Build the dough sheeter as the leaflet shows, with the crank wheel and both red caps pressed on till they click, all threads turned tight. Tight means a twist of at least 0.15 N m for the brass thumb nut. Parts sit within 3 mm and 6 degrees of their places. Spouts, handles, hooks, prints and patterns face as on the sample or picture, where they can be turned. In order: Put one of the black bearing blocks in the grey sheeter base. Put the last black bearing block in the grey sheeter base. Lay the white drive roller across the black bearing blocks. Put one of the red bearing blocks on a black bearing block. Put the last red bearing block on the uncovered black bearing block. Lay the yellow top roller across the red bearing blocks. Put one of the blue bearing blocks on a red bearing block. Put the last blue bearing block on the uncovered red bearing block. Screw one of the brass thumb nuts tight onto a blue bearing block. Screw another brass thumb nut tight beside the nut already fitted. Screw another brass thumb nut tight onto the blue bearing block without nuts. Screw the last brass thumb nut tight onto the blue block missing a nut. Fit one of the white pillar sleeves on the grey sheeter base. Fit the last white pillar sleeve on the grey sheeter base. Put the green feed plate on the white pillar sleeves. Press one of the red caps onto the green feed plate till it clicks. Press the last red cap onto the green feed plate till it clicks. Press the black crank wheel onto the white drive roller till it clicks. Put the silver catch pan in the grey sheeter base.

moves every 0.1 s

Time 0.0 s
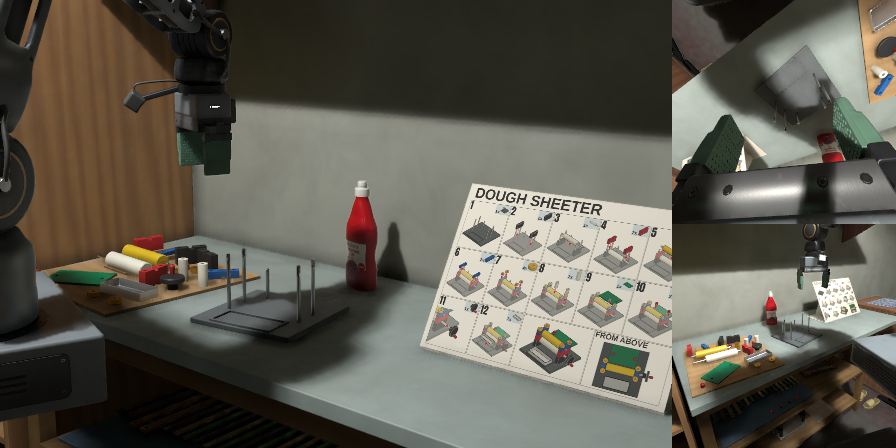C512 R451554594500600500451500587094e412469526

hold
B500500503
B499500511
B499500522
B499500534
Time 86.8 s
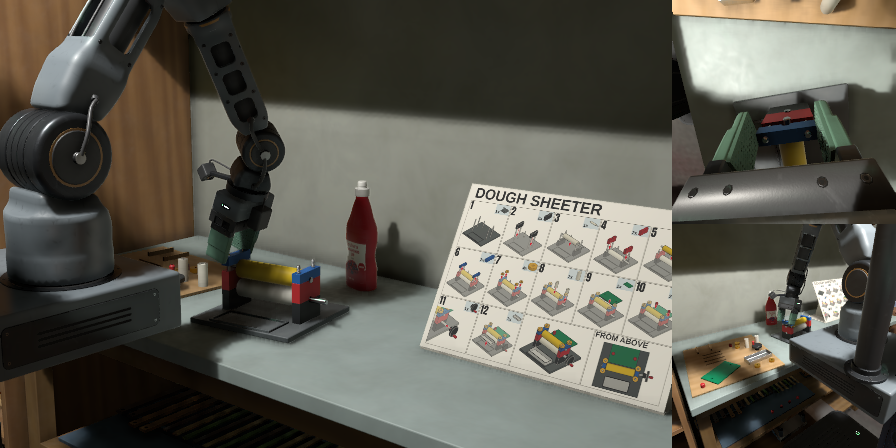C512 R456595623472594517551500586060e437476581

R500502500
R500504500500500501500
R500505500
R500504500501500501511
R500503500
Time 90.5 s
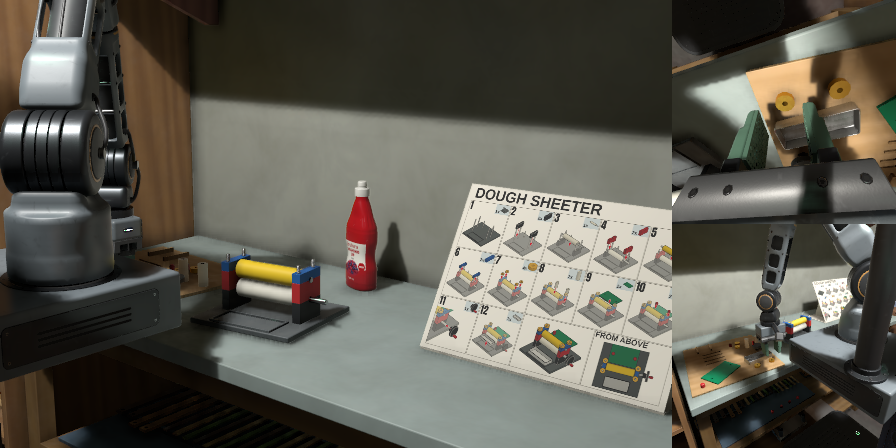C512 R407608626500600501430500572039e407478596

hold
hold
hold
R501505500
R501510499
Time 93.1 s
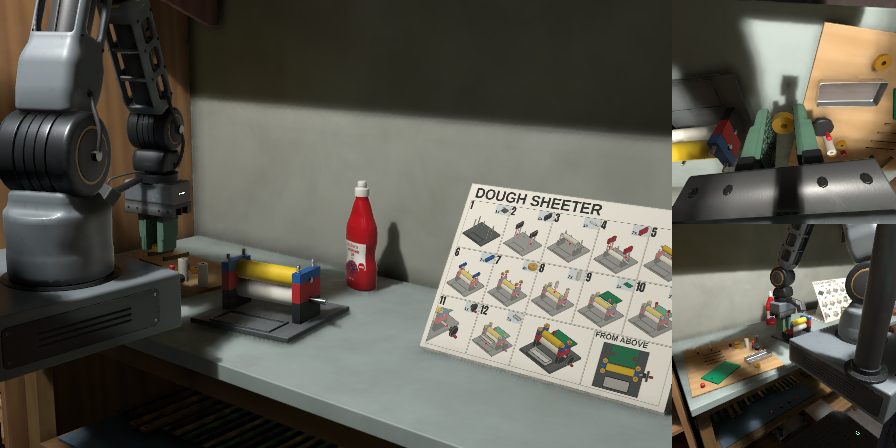C512 R430591619499600501409499542021e415468577

R549491484500482499500
R549492484499482499500
R549491485499482499500
R549491484500482499500
R549491484500482499500
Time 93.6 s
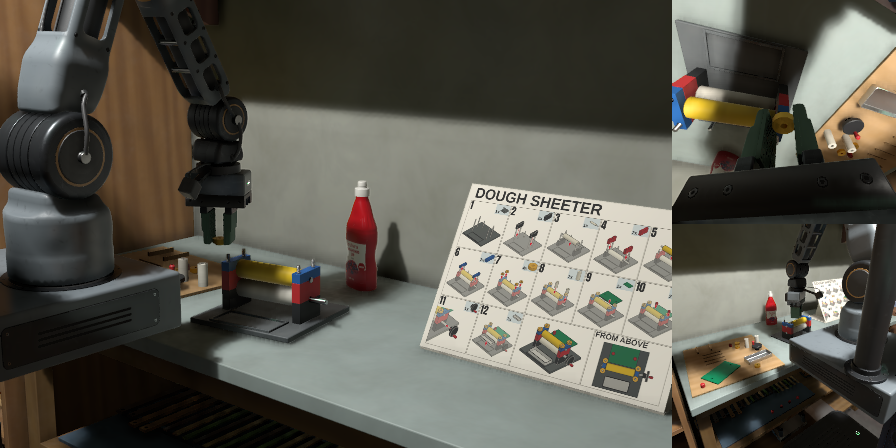C512 R457586610500600501400500510021e423467571

R549492484499482499500
R549493484499482499500
R548495485500483499500
R542503487500485500500
R532512490499488500500
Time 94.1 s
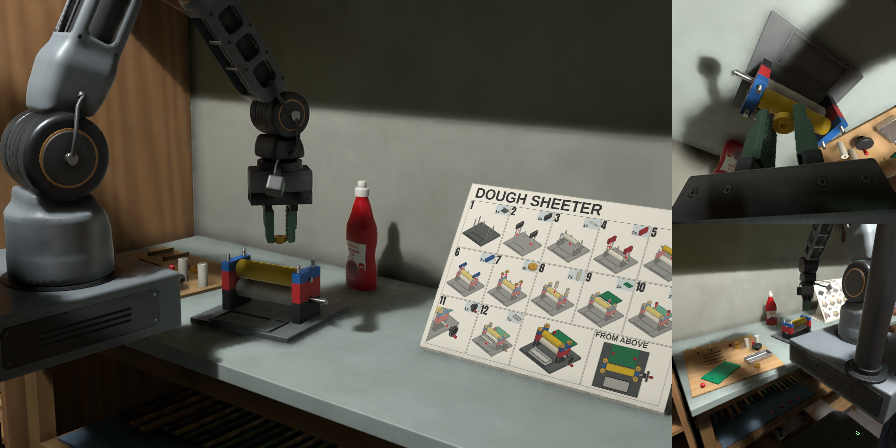C512 R480584602500600500402500479021e433470569

R519514495499493499500
R507512498
R501507500
R500504500
hold
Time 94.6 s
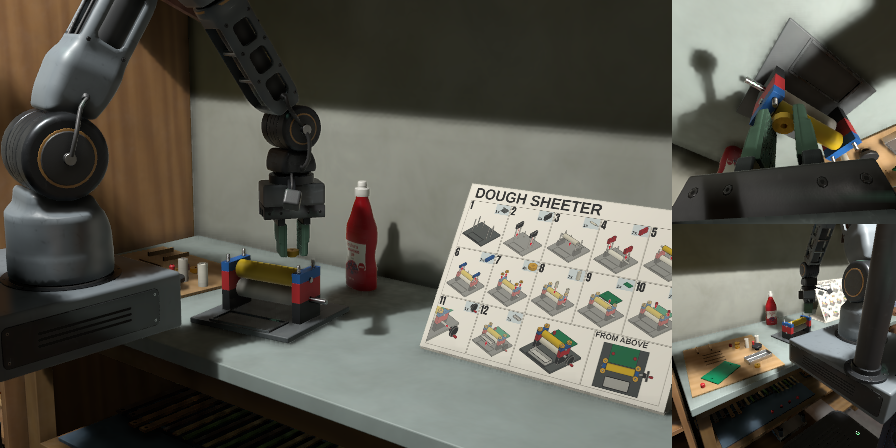C512 R484589601501600500403501475021e438472571

hold
hold
R504500498
R508501496501500500500
R507504496
R504507498
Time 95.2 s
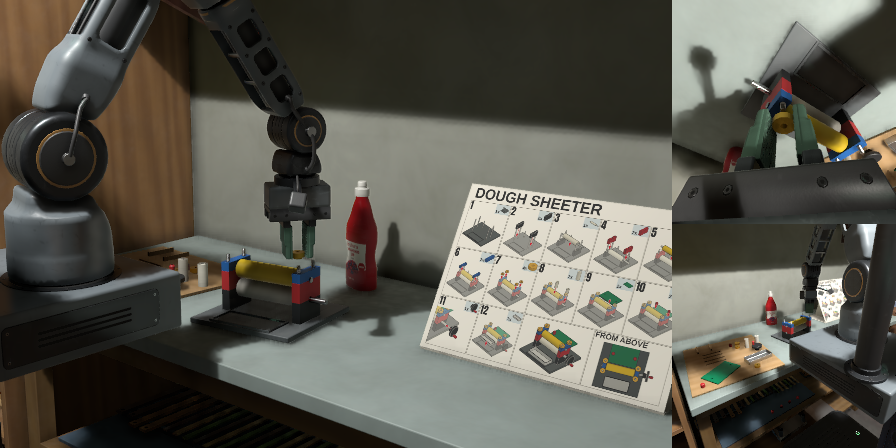C512 R486589599501600501403501475021e440473571

R501509499
R500508499
R500508500
R500508500
hold
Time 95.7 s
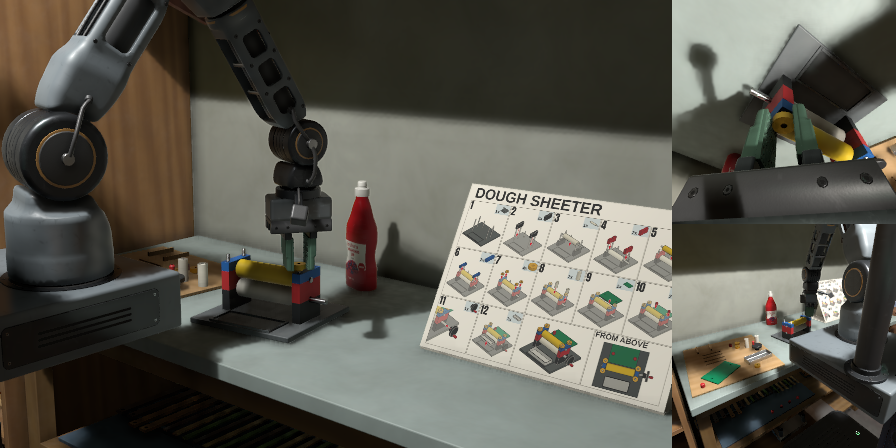C512 R486594599500600500403501475020e443475573

hold
R501501500500521500504
R501501500500543500500
R501501500500551500500
R500501500500552500500
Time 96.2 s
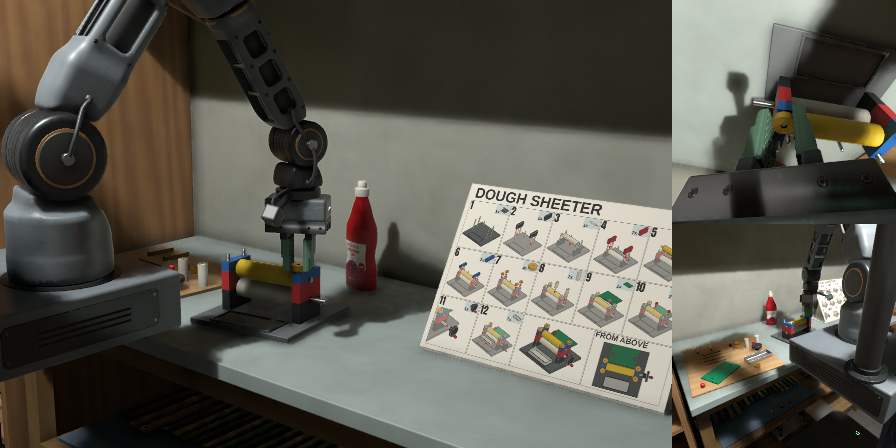C512 R486594599500600500403500525020e443475573

R500501500500552500500
R500501500500552500500
R500501500500552500500
R500501500501552500500
R500501500501552500500
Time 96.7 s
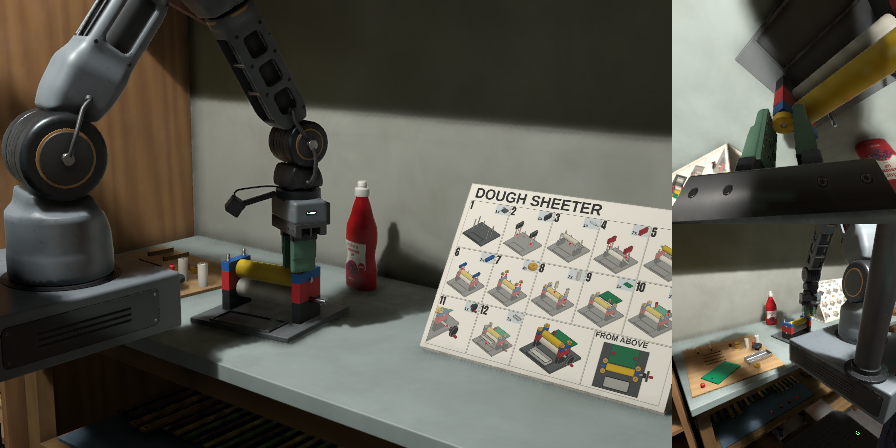C512 R486594599501600500465500594020e443475573

R500501500500552501500
R500501500500552501500
R500501500500552500500
R500501500500553500500
R500501501501552500500
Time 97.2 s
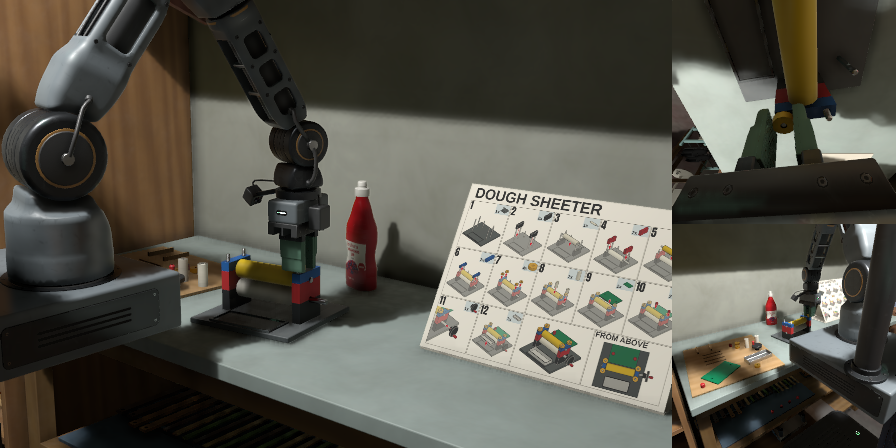C512 R486594599500600500557500582020e443475573

R500501501500552500500
R500501501500552500500
R500501501501552500500
R500501501501552500500
R500501501500552500500
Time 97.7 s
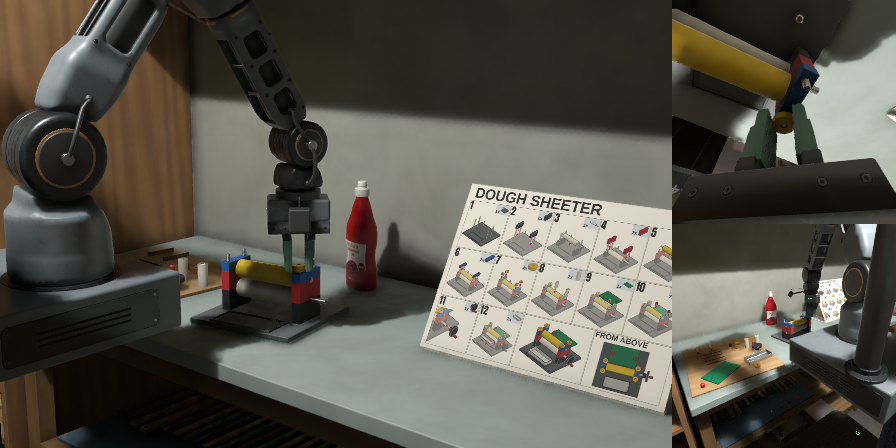C512 R486594599500600500600500500020e443475573

R500501501500552500500
R500501501500552500500
R501501501500549500510
R501501501500531500500
hold
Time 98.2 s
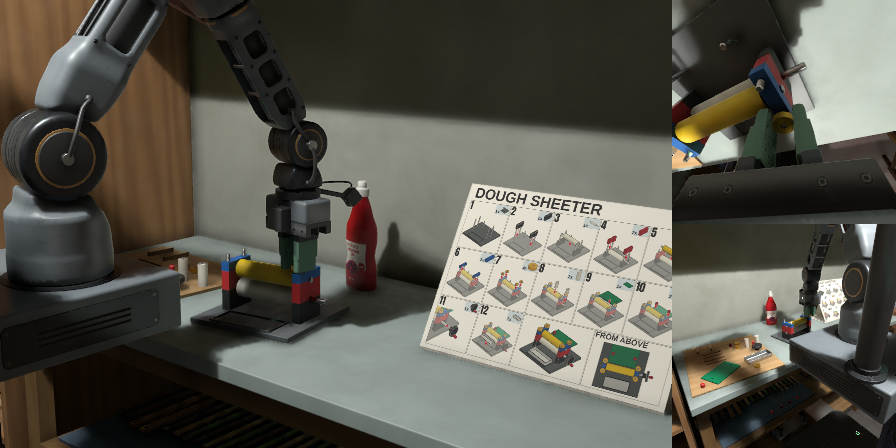C512 R486594599500600500567500426020e443475573

hold
hold
hold
R500500500500497500500
R500500500500479500500
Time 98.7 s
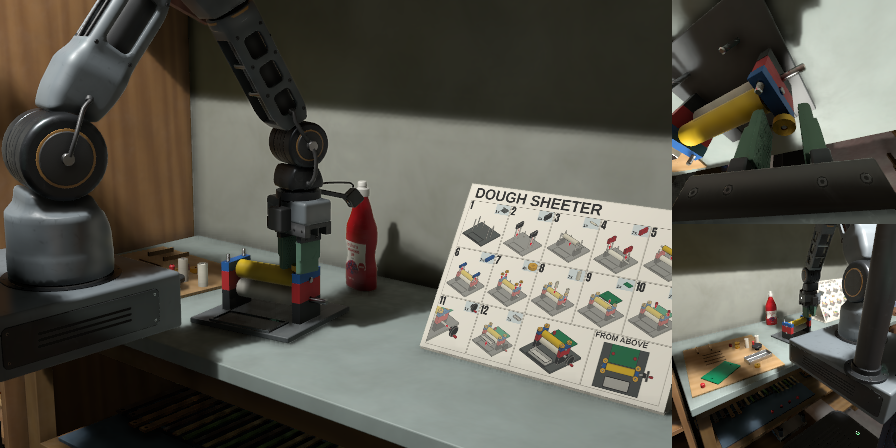C512 R486594599500600500567500426030e443475573

R500500500500459500500
R500500500500450500500
R500500500500448500500
R500500500500448500500
R500500500500448500500
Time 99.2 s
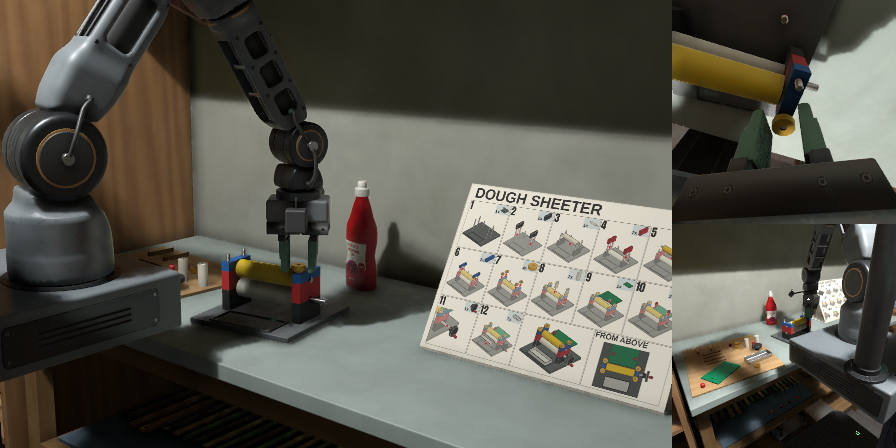C512 R486595599500600500600500495030e443475573

R500500500500448500500
R500500500500447500500
R500500500500448500500
R500500500500448500500
R500500500500448500500
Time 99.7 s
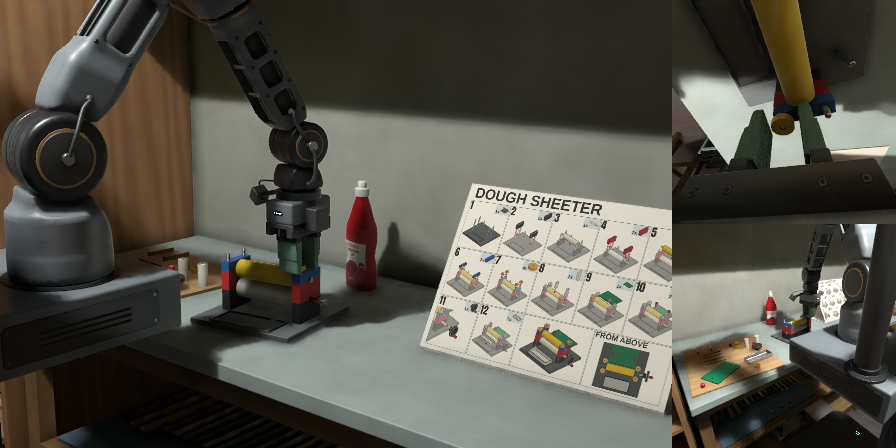C512 R486595599501600500552500586030e443475573

R500500500500448500500
R500500500500448500500
R500500500500448500500
R500500500500448500500
R500500500500448500500
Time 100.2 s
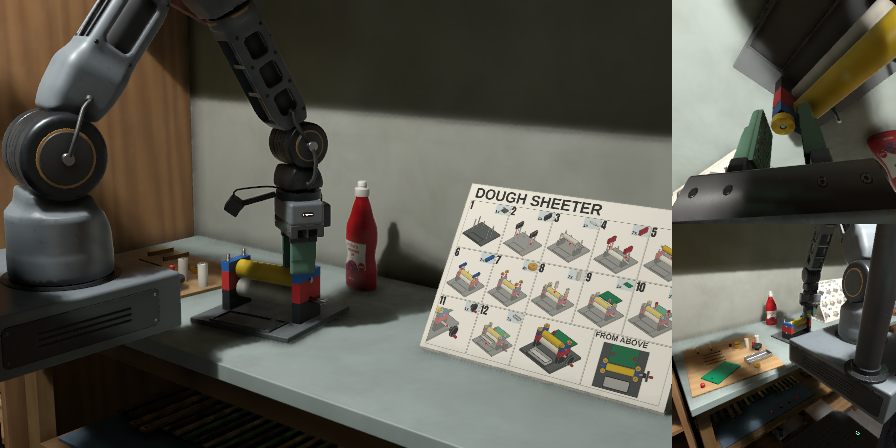C512 R486595599500600500458500591030e443475573

R500500500500448500500
R500500500500448500500
R500500500500448500500
R500500500500448499500
R500500500500448499500
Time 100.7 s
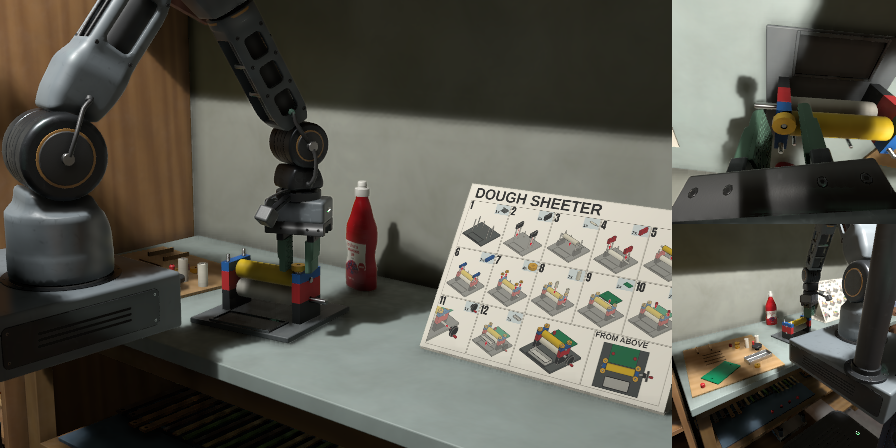C512 R486595599500600500401500516030e443475573

R500500500500448500500
R500500500500448500500
R500500500500448500500
R500500500500448500500
R500500500500448499500
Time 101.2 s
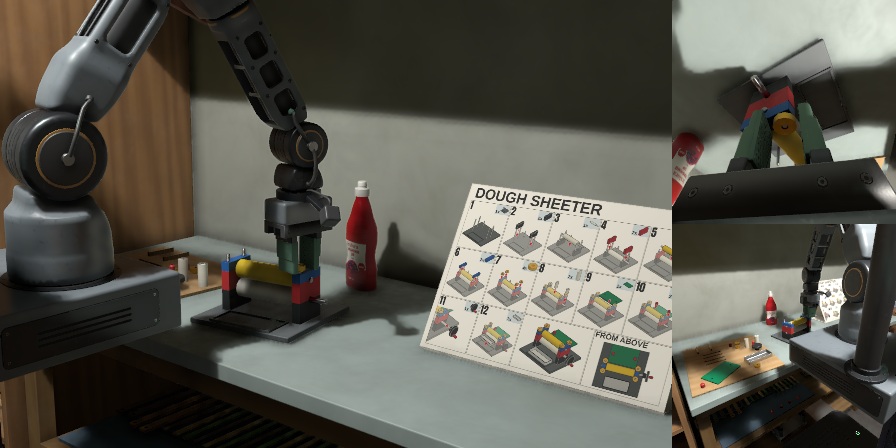C512 R486595599500600500431500428030e443475573

R500500499500448499500
R500499499500448500500
R500500500500448500500
R500500500500451500500
R499500500500469500500
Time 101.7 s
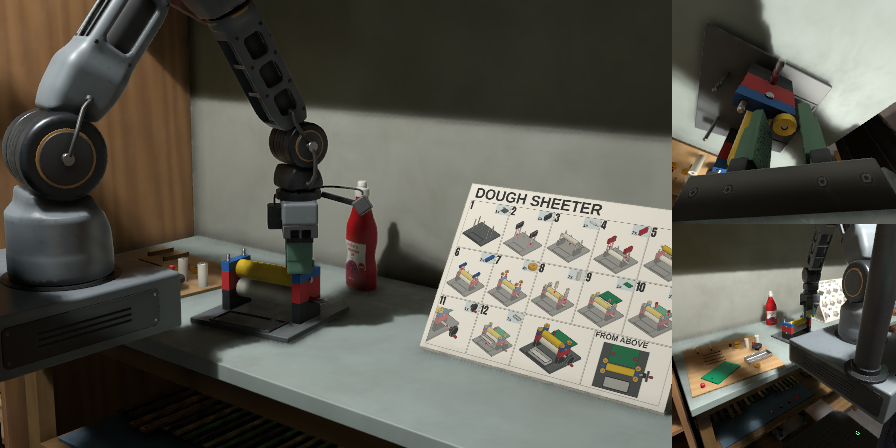C512 R486595599500600500520500402030e443475573

R500500500
hold
R500500500500500500484
hold
hold
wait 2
